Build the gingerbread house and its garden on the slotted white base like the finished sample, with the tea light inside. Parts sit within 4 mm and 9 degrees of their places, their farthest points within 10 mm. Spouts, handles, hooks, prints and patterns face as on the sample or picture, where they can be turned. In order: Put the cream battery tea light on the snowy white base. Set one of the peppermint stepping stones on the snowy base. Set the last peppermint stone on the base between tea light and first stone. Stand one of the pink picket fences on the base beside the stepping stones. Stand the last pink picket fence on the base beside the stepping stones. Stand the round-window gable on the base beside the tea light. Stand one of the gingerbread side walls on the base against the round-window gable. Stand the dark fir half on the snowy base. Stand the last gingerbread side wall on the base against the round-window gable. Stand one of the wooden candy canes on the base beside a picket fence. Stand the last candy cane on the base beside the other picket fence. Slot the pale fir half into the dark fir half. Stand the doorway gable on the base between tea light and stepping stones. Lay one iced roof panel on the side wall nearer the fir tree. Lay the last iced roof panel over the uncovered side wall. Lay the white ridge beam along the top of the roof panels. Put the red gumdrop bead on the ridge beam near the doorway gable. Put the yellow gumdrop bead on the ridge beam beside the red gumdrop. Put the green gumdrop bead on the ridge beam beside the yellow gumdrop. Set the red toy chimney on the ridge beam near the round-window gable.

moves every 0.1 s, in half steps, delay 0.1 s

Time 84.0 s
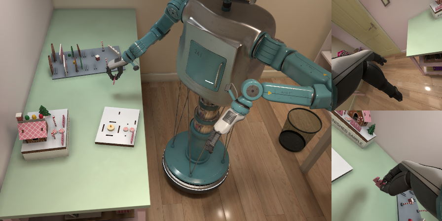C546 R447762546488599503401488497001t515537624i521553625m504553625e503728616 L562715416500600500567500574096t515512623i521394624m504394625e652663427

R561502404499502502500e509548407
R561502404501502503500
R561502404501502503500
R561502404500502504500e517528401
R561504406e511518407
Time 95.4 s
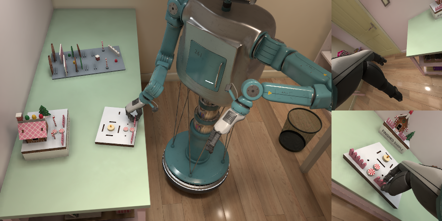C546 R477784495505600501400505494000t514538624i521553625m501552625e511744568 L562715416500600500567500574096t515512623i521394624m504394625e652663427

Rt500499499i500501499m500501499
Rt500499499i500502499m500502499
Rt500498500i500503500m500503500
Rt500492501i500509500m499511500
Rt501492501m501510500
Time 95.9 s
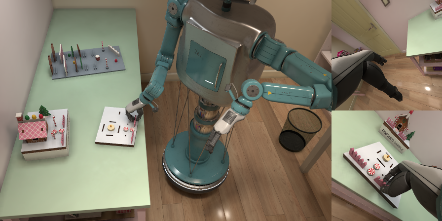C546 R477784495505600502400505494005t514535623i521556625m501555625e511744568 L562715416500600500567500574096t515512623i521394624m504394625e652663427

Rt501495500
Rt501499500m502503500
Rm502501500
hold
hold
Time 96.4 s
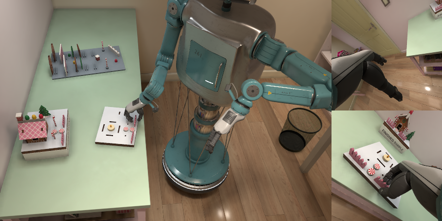C546 R477784495505600502400505494021t515529624i521564625m503565625e511744568 L562715416500600500567500574096t515512623i521394624m504394625e652663427

hold
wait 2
R500490500
R500478500
R500464500
R500458500e490496494
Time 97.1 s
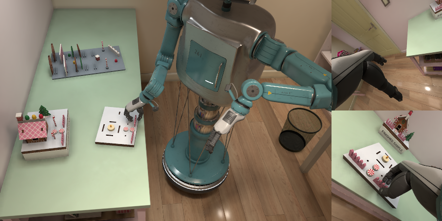C546 R477782495505600502400505494021t515529624i521564625m504565625e511743568 L562715416500600500567500574096t515512623i521394624m504394625e652663427

R500464500e490496494
R500476500500500500500e493498495
R500488500
hold
hold
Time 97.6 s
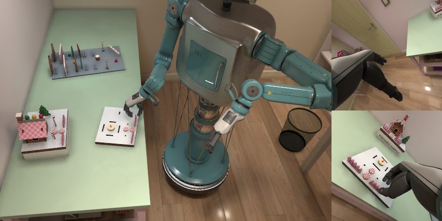C546 R477774495505600502400505494021t515529624i521564625m504565625e509743567 L562715416500600500567500574096t515512623i521394624m504394625e652663427

hold
B500497498
B500487494
B500473488
B500461483
B500451478
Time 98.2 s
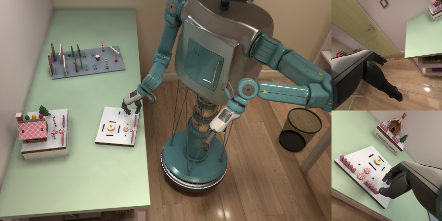C546 R472774501505600502400505496021t515529624i521564625m504565625e506743572 L556715420499600501569500573096t515512623i521394624m504394625e645663430

B500444475
B500441473
B499441473
B499445475
B500452479
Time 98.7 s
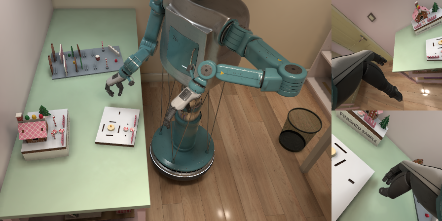C546 R446774533505600501400505506021t515529624i521564625m504565625e487743600 L521715444500600500576500566096t515512623i521394624m504394625e612663445

B500463483
B500475488
B500488494
hold
hold
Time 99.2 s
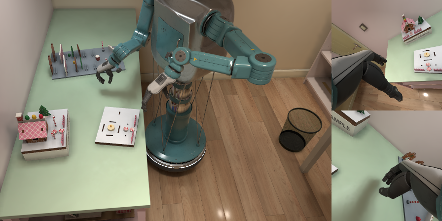C546 R433774554505600500401505512021t515529624i521564625m504565625e477743618 L502715461500600500579500561096t515512623i521394624m504394625e593662456

hold
hold
hold
hold
hold
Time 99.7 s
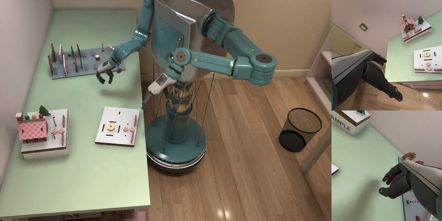C546 R433774553505600501401505512021t515529624i521564625m504565625e477743617 L503715460500600500579500561096t515512623i521394624m504394625e594663455

R488498508500498500500t500499500i500501500m500501500
R473494519500496500500
R453490533500494500500
R437486544499492502500
R425484554499492502500
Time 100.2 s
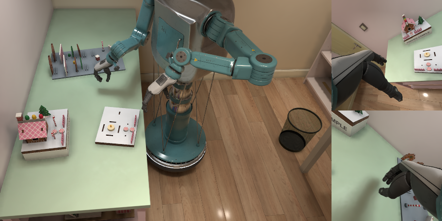C546 R428773557505600501401505509022t515528624i521565625m504566625e475742621 L503715460500600500579500561096t515512623i521394624m504394625e594663456

R419482558499490502500
R416482561499490502500e455478555
R414480561499490502500
R414480561499488502500
R416482561499488502500
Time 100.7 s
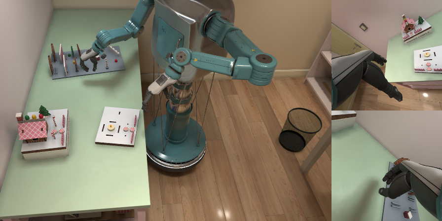C546 R406768572504600501400504500023t515528624i521565625m504566625e464738634 L503715460500600500579500561096t515512623i521394624m504394625e594663456

R416482561499490502500
R416482561499490502500
R414480561499490502500
R414480561499490502500
R416480561499490502500
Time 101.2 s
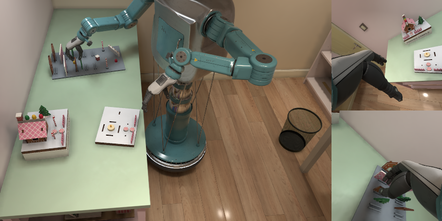C546 R384763589503600501401503490023t515528624i521565625m504566625e455730645 L503715460500600500579500561096t515512623i521394624m504394625e594663456

R416482561499488502500
R414482561499488502500
R416482561499490502500
R416482560499490502500
R419486558501490503500
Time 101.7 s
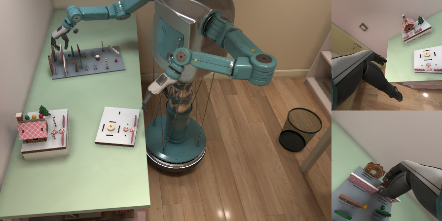C546 R361758605502600500402502480023t515528624i521565625m504566625e445720649 L503715460500600500579500561096t515512623i521394624m504394625e594663456

R425492554501490503500
R437500546499492502500
R458510531
R479520515501498503500
R494516504
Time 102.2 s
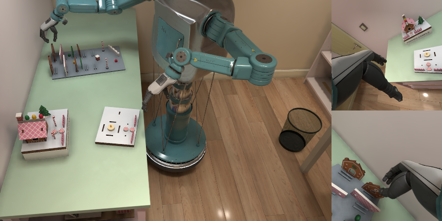C546 R343757618501600499404500472023t515528624i521565625m504566625e435711646 L503715460500600500579500561096t515512623i521394624m504394625e594663456

hold
R500502500500500500500
hold
R500500500
R500508500
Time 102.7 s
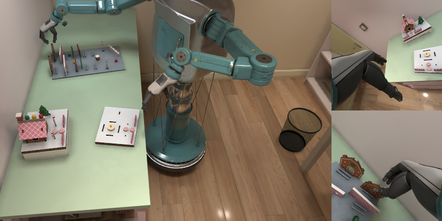C546 R343759619500600500404500472023t515528624i521565625m504566625e435711645 L503715460500600500579500561096t515512623i521394624m504394625e594663456

R499522502
R499540502
R500554500
R501556498
R500546500
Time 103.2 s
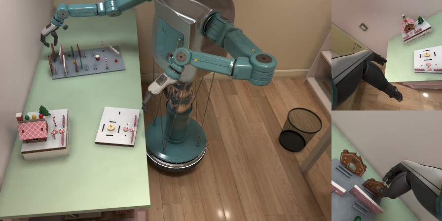C546 R343767619500600500404500472023t515528624i521565625m504566625e435712642 L503715460500600500579500561096t515512623i521394624m504394625e594663456

R500528500
R500512500
hold
R500500500
hold
Rt500503500i500498500m500498500
Rt500505500i500496500m500495500
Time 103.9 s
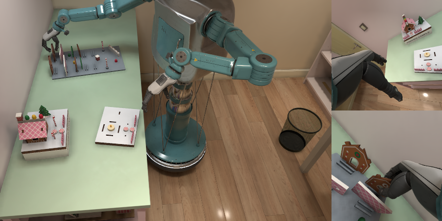C546 R343773619500600500404500472023t515528624i521565625m504566625e435713639 L503715460500600500579500561096t515512623i521394624m504394625e594663456

Ri500496500
Rt500504500i500495500m500495500
Rt500504500i500495500m500495500
Rt500504500i500495500m500495500
Rt500504500i500495500m500495500
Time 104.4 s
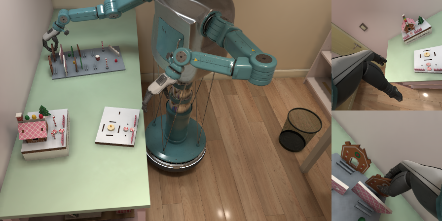C546 R343773619500600500404500472010t515534624i521559625m504559625e435713639 L503715460500600500579500561096t515512623i521394624m504394625e594663456

Rt500504500i500495500m500495500
Rt500504500i500495500m500495500
Rt500502499i500499499m500499499
Rt501507497i499497498m500499498
Rt501512496i499494497m500498498
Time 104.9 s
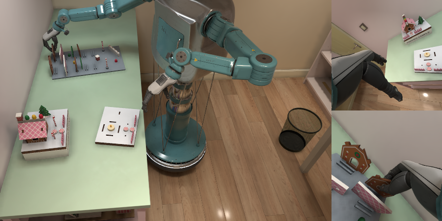C546 R343773619500600500404500472003t515536625i521554626m504554625e435713639 L503715460500600500579500561096t515512623i521394624m504394625e594663456

Rt501512496
Ri500493497m501496498
hold
hold
R500486500
